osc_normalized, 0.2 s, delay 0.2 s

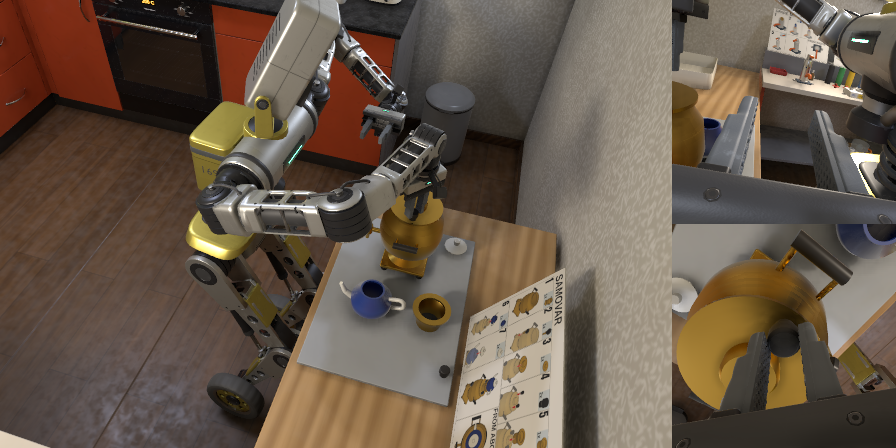R 407 40 251, 0 0 -100, -58 -81 0, 23. L 230 231 277, 1 -99 12, -100 -1 0, 40. Base. Camera 550 -925 1202, -23 65 -73, 93 38 5

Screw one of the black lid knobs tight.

[0.000, 0.000, 0.000, 0.000, 0.001, -0.639, 0.69, 0.000, 0.000, 0.000, 0.000, 0.000, 0.000, 0.28, 0.000, 0.000, 0.000]
